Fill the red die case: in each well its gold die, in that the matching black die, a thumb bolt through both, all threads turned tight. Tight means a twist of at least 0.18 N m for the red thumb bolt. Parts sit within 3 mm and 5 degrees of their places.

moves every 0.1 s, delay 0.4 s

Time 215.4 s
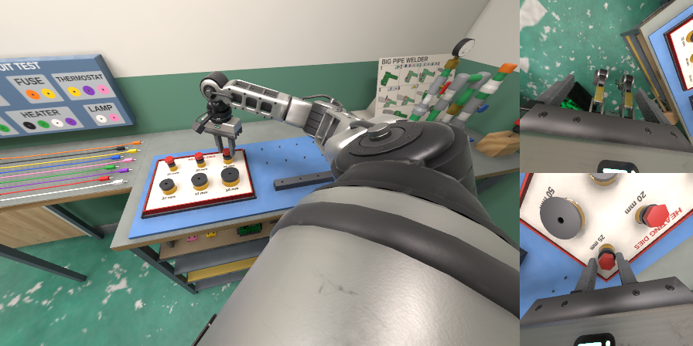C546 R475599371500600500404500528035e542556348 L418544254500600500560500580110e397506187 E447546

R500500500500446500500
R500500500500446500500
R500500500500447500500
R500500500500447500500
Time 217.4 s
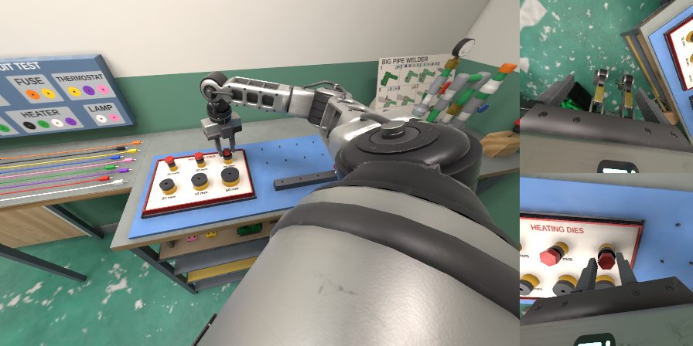C546 R475599371500600500578500563035e544548350 L418544254500600500560500580110e397506187 E447546

hold
R500500500500500500465
hold
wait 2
R500500500500504500500
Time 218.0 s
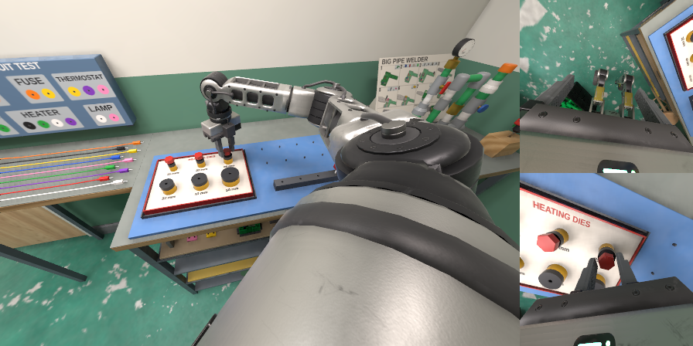C546 R475599371500600500571500570035e544548350 L418544254500600500560500580110e397506187 E447546

R500500500500522500500
R500500500500542500500
R500500500500551500500
R500500500500553500500
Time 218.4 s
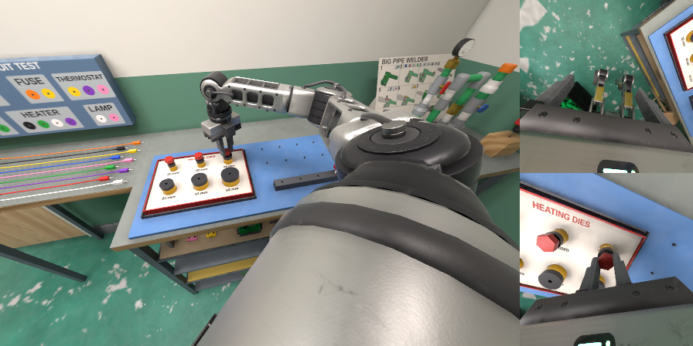C546 R475599371500600500571500570024e544548350 L418544254500600500560500580110e397506187 E447546

R500500500500554500500
R500500500500554500500
R500500500500553500500
R500500500500553500500
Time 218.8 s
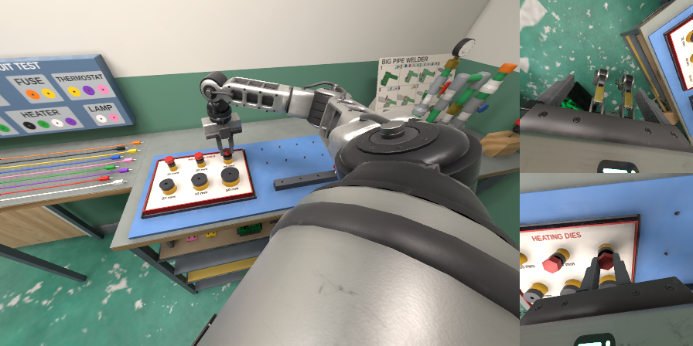C546 R475599371500600500599500515024e543549350 L418544254500600500560500580110e397506187 E447546

R500500500500553500500
R500500500500553500500
R500500500500553500500
R500500499500553500500
